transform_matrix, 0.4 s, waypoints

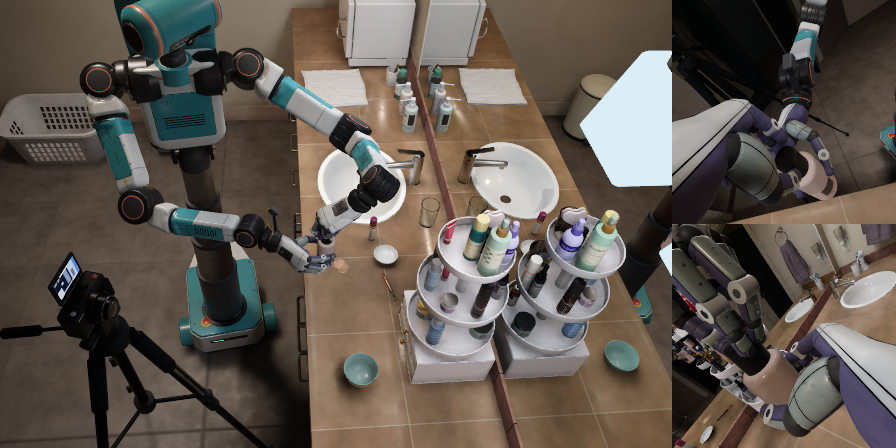R 491 335 384, -16 94 -30, 99 16 -4, 40, tips 16 15 122, 21 69 123, 4 71 123, -13 73 119, -28 67 107. L 485 332 459, -8 -8 -99, -8 99 -7, 24, tips 14 -28 122, 24 -66 123, 6 -67 123, -8 -29 64, -17 -31 56. Camera 1401 96 1602, -63 18 -76, 22 97 4
right matrix: -0.008 0.986 -0.164 0.491 0.305 0.158 0.939 0.335 0.952 -0.042 -0.302 0.384; gripper: 0.040; thumb: 0.016 0.015 0.122; index: 0.021 0.069 0.123; middle: 0.004 0.071 0.123; ring: -0.013 0.073 0.119; little: -0.028 0.067 0.107
left matrix: -0.994 -0.079 -0.079 0.485 -0.073 0.994 -0.079 0.332 0.085 -0.073 -0.994 0.459; gripper: 0.024; thumb: 0.014 -0.028 0.122; index: 0.024 -0.066 0.123; middle: 0.006 -0.067 0.123; ring: -0.008 -0.029 0.064; little: -0.017 -0.031 0.056

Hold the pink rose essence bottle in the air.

right matrix: -0.005 0.987 -0.161 0.491 0.305 0.155 0.940 0.334 0.952 -0.045 -0.301 0.384; gripper: 0.026; thumb: 0.018 0.049 0.111; index: 0.020 0.051 0.118; middle: 0.004 0.062 0.120; ring: -0.012 0.068 0.119
left matrix: -0.997 -0.076 -0.020 0.486 -0.075 0.997 -0.021 0.331 0.021 -0.020 -1.000 0.454; gripper: 0.026; thumb: 0.014 -0.027 0.122; index: 0.024 -0.067 0.123; middle: 0.006 -0.068 0.123; ring: -0.009 -0.029 0.065; little: -0.016 -0.031 0.057
